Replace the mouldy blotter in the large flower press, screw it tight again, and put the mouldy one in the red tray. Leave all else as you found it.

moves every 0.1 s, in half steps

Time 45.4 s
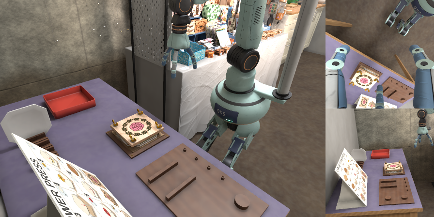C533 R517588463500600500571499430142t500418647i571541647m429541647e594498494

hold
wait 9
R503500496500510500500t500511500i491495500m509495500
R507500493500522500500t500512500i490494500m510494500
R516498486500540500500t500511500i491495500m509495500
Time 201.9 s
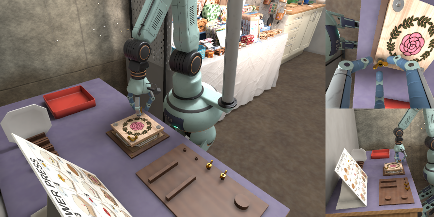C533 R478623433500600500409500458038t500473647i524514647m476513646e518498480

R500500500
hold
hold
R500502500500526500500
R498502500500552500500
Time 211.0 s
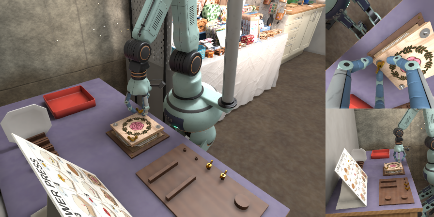C533 R478623432500600500454500411038t500473646i523513646m477513647e518498480

R496504497500492500500t500505499i494496498m507496498
Rt500504500i496498500m504498500
Rt500504500i497498500m504498500
Rt500503501i498499501m503499501
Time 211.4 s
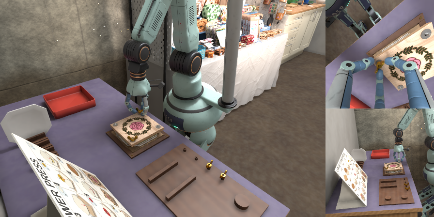C533 R478623432500600500457500410028t500478646i519511646m481511646e517498479

Rt500504500i497498500m504498500
Rt500504500i496498500m504498500
Rt500505500i496498500m504497500
Rt500504500i496498500m504497500
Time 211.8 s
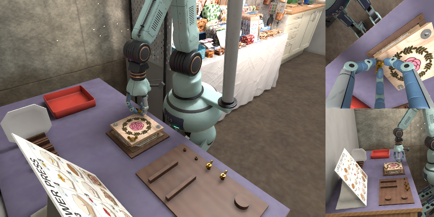C533 R478623432500600500457500410018t500483646i515509646m486508647e517498479

Rt500504500i496498500m504497500
Rt500505500i496498500m505497500
Rt500502500i496497500m501500500
Rt500499500i496497500
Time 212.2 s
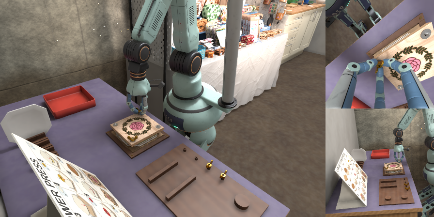C533 R478623432500600500457500410013t500485647i512508647m488508648e517498479

Ri495497499
Rt500503499i498498499m504497498
Rt500507497i494496496m508494496
Rt500509497i493495495m510493495
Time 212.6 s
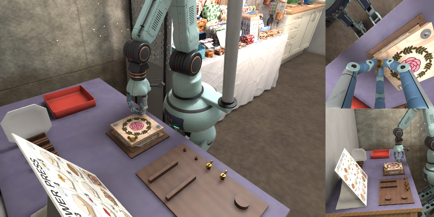C533 R478623432500600500457500410011t500485647i510506647m489508647e517498479

Rt500507497m509494495
R500496500
R500494500
hold
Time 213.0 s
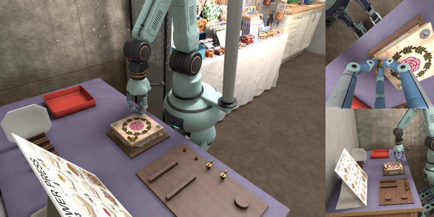C533 R478623432500600500457500410009t500486647i509506646m490508647e517498479

R500498500
hold
hold
R500488500t500507497i494497497
R502478498500498500500
